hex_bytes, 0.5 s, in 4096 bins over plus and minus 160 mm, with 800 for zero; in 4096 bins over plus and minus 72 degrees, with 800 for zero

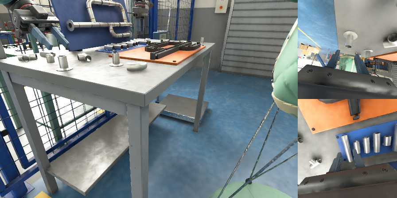R -53 45 1138, 0 100 0, -48 0 -88, 34. L -283 65 532, 68 64 -36, 47 0 88, 46. Camera 943, 0 43 90, 100 -1 0

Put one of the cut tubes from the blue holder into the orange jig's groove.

7517E49897F78037FCB177FB7F980280080080095F
